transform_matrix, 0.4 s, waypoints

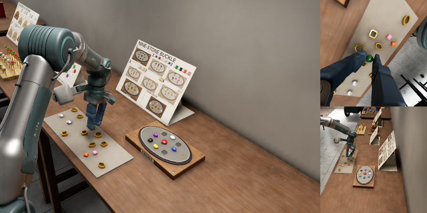R 541 275 83, -23 -1 -97, -97 -6 23, 20. Base. Camera -77 -452 785, 71 46 -54, 58 -81 7
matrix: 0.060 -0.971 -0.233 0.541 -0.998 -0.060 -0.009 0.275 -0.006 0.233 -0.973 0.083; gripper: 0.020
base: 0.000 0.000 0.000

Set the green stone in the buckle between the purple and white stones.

matrix: 0.332 -0.918 -0.219 0.647 -0.943 -0.322 -0.081 0.148 0.004 0.233 -0.972 0.094; gripper: 0.013
